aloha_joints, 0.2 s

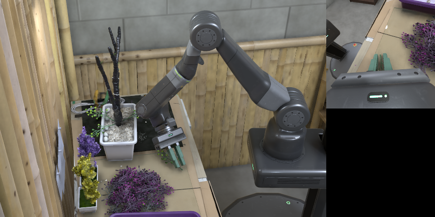R joints 0 53 87 39 75 34, 445 86 764, -40 61 -68, 84 55 0, 15. Torso joints 371. Base. Camera 475 1307 1906, 2 -81 -59, -100 -2 0
[0.000, 0.918, 1.524, 0.688, 1.301, 0.586, 0.13, 0.371, 0.000, 0.000, 0.000]

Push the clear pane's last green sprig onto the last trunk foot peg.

[0.000, 0.923, 1.525, 0.689, 1.296, 0.583, 0.13, 0.371, 0.000, 0.000, 0.000]
